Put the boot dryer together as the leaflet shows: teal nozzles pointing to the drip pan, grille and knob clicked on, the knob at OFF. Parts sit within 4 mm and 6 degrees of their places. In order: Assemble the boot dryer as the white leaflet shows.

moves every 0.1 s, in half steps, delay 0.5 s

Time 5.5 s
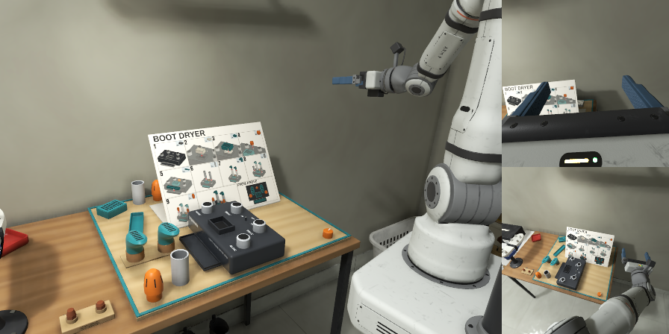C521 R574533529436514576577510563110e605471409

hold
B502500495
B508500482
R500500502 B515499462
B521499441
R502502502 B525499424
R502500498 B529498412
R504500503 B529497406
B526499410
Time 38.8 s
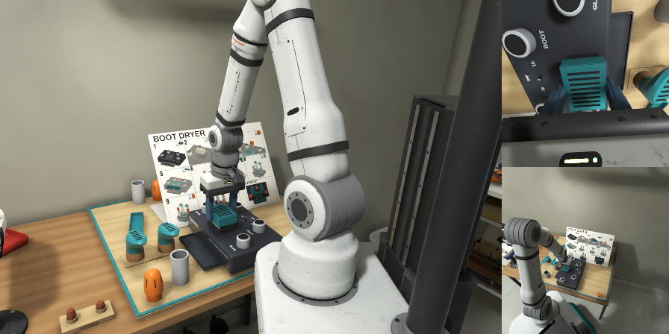C521 R482620467493599510415500447055e511480426

R500510500
R500510500
R500512500
R500512500
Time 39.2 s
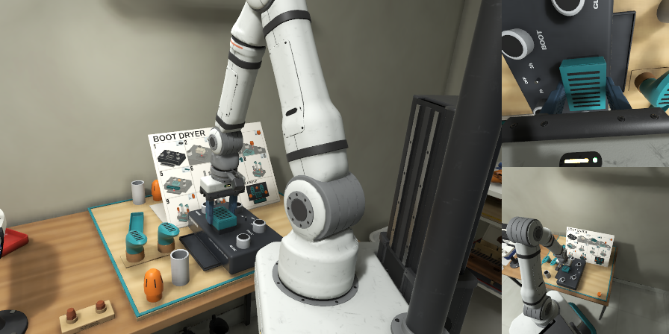C521 R482622467493599510415500447055e510481428

R500510500
R500510500
R500514500
R500518500
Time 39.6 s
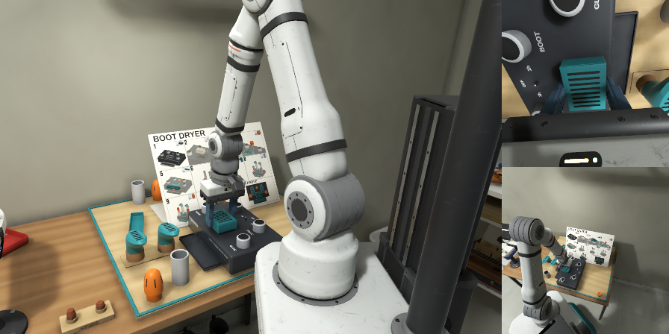C521 R482625467493599510415500447055e508482430

R500522500
R498500500
hold
hold
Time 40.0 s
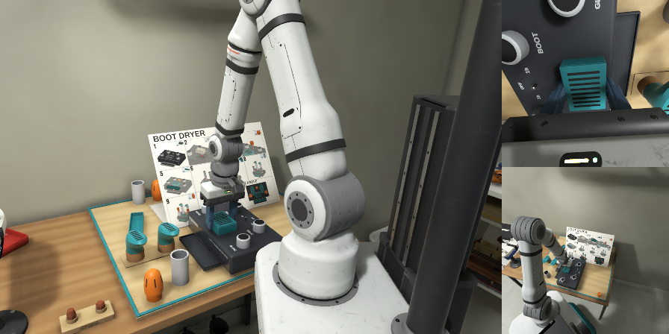C521 R482626467493599510415500447055e508483431

hold
hold
hold
R500498498
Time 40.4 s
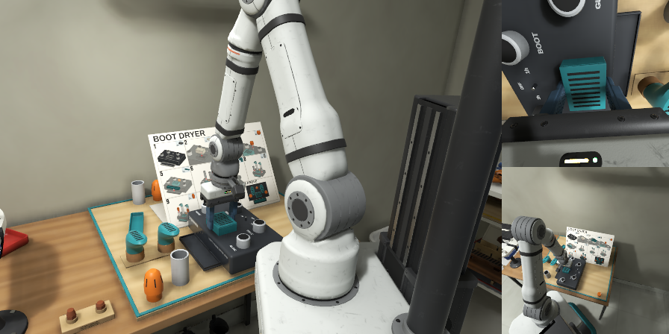C521 R482626467493599510415500447055e508483431

R500496498
hold
hold
R500498500500500500513
R500500500
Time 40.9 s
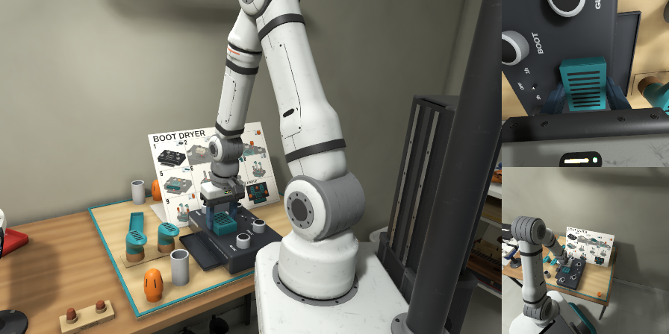C521 R482626467493599510415500447055e508483431

hold
hold
hold
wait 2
R502476500
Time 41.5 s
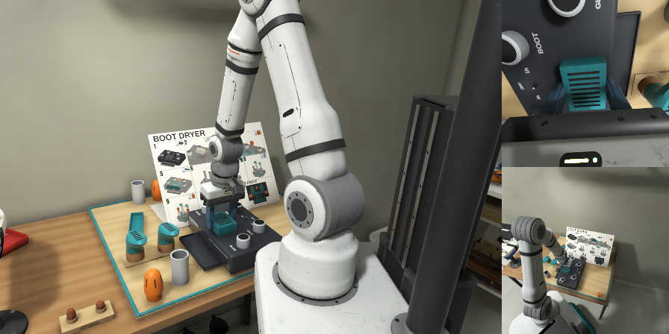C521 R482626467493599510415500447064e508483431

R506450499498496500500
R520426502496486497500
R538418506491476494500
R557434512489470492500
R570460515489466492500
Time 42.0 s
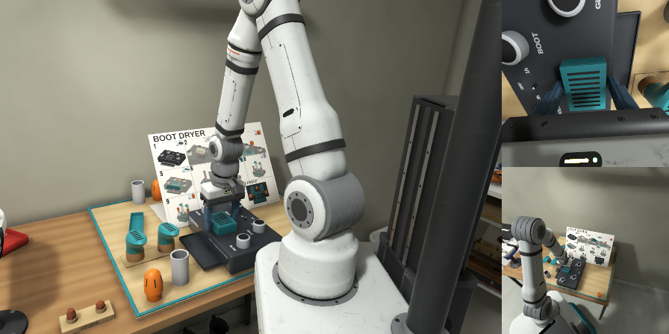C521 R483625467493599510415500447068e509482430

R576490516490464490500
R576510516488464487500
R572522515491464486500
R569524514493464486500
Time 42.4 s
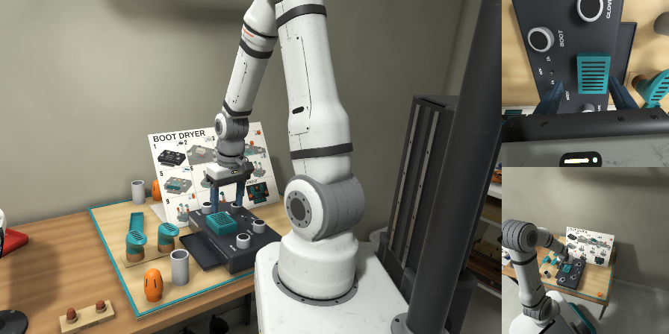C521 R488611468495600506422500438068e517477421

R567524514493464486500
R566526516493466486500
R566526518495466485500
R566524516497464485500
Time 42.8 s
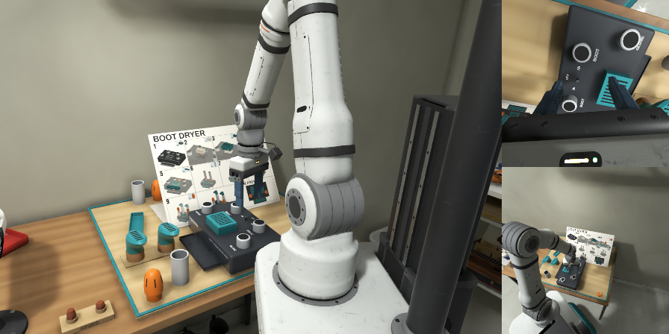C521 R503609470502600498440500420068e523476420

R566524516497464485500
R566524516497464485500
R568526518499464484500
R570526519501464484500
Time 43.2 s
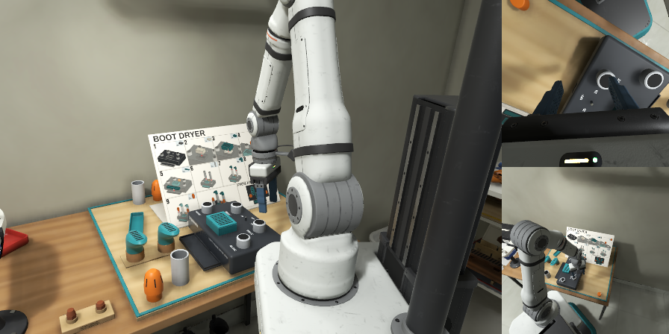C521 R519615474514599495464500407068e524479429

R570526519501464484500
R569526521501466486479
R567526520503470486500
R565526520504472489500
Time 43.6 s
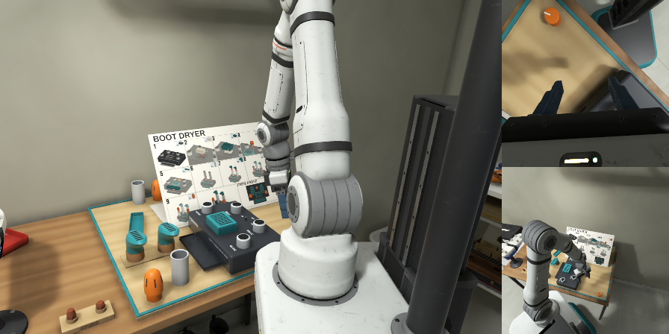C521 R533620477525597498489500401068e526481436

R561526519504476491500
R557526518502478490500
R546532514502484492500
R532534511503488495500
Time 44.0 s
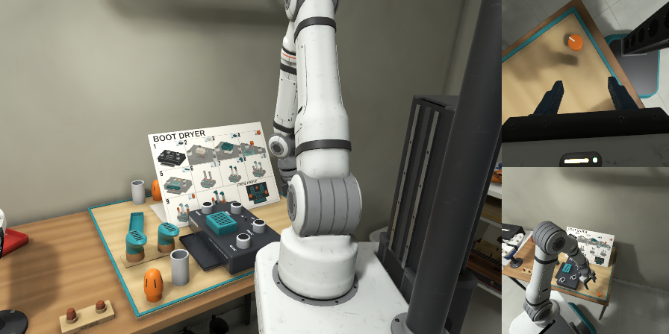C521 R547625480534594505513501401058e530485443

R517524506
hold
hold
hold
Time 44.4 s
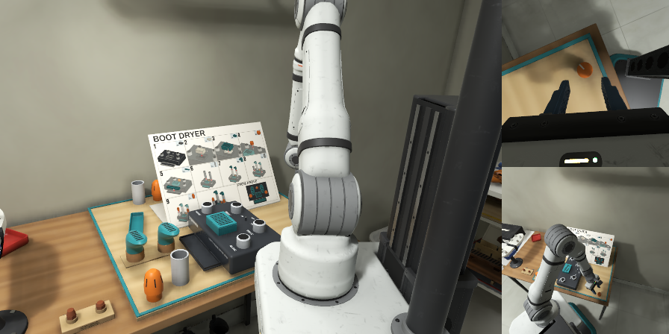C521 R559631483539591512528501404047e535489450

R506512501500486500500
R510524502500476500500
R510534502500482500500
R507532504
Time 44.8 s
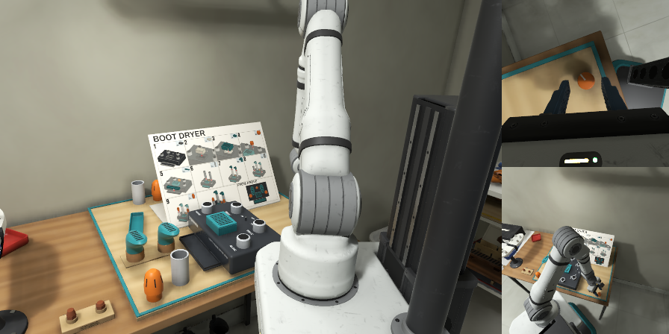C521 R561634484540591514530501405047e537491453

R505520503500498500500
R502508500
R500500500
R498500500500500500471
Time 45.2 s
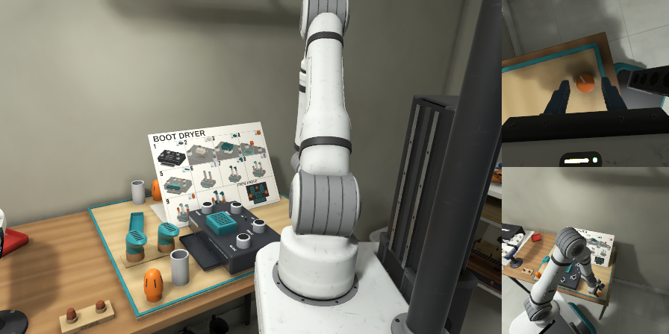C521 R563638484538591518540501408047e539494457

hold
hold
hold
hold
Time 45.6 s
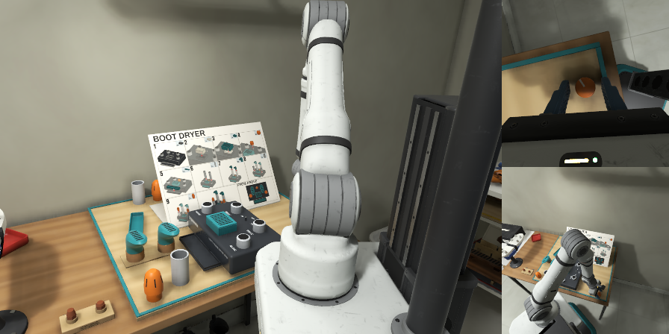C521 R563641484538591518541501409047e540496460

hold
hold
hold
R492480498
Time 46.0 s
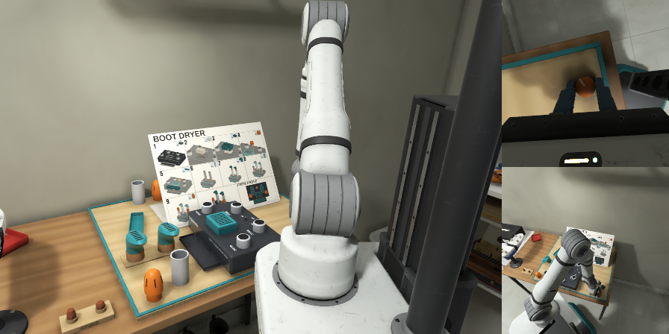C521 R563641485538591518541501409029e540496460

R480460498
R453450492
R426454491
R408458489
R402462488498502500500
R403466486498504500500
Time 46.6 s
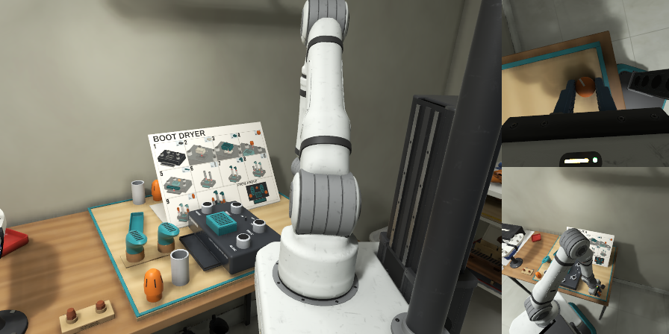C521 R561637484538591518541501409029e538493456

R404468488500508500500
R407470487500516502500
R409472487500526502500
R405474486500532502500
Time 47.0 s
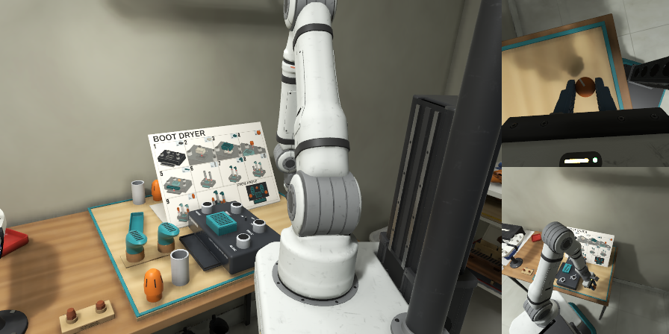C521 R547629483538591518541501409029e529488448

R401476485500534500500
R405484484500532500500
R415494486500526502500
R438510491500518502500
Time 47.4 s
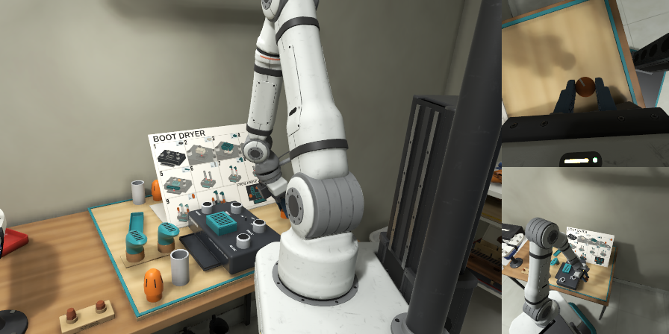C521 R525622480540591514531501405029e516484438

R462520496500510500500
R484516501
R496506501500502500500
hold
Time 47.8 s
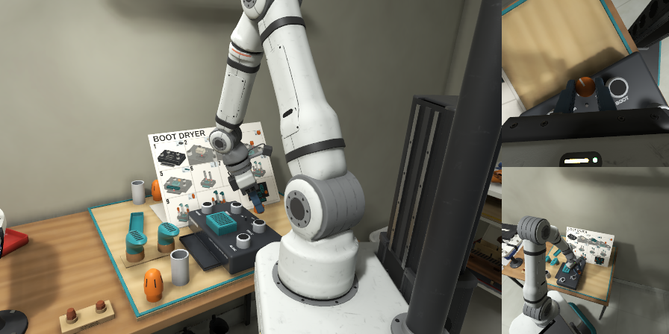C521 R505618477541591506510502401029e507485435

hold
hold
R500502500
R502506500500500502500
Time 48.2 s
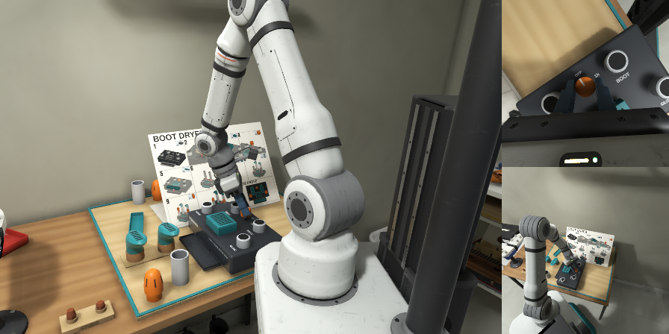C521 R500621477541591504505501400029e503487437

R502510500
R500512500
R500512500
R500510500
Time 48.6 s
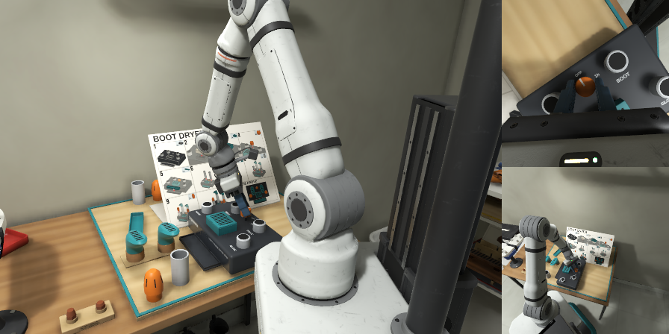C521 R500621477541591503505502400029e503487438

R500510500
R500510500
R500512500
R500512500
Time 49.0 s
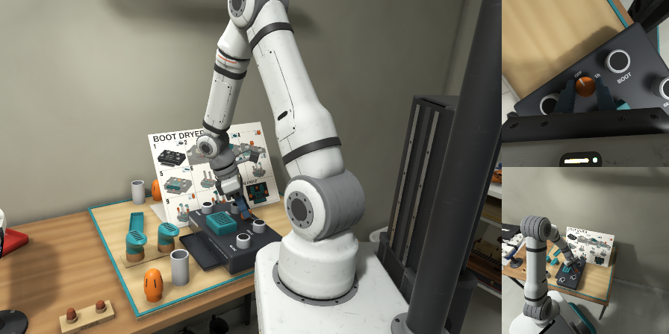C521 R500623477540591503505501400029e502489439

R500512500
R500518500
R500522500
R500500500500500500500
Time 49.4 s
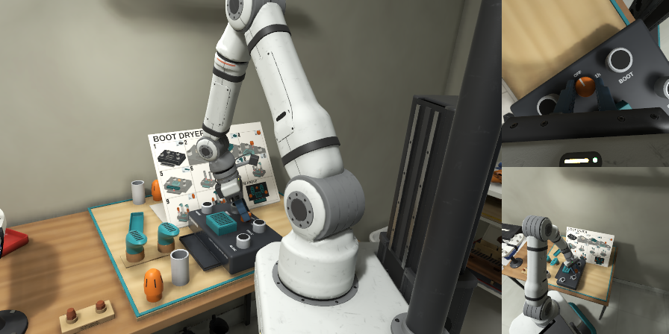C521 R500625477541591503505501400029e501490441

hold
hold
hold
hold
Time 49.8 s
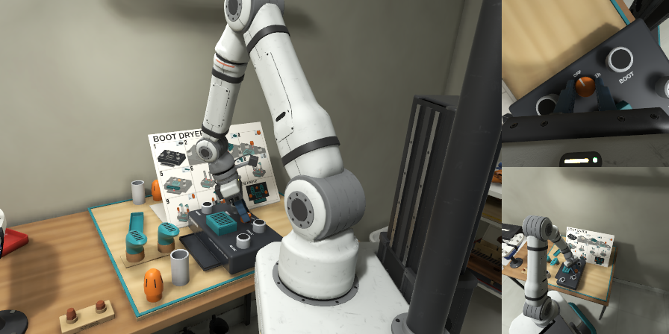C521 R500626477541591503505501400029e501490441

hold
hold
R500498500
hold
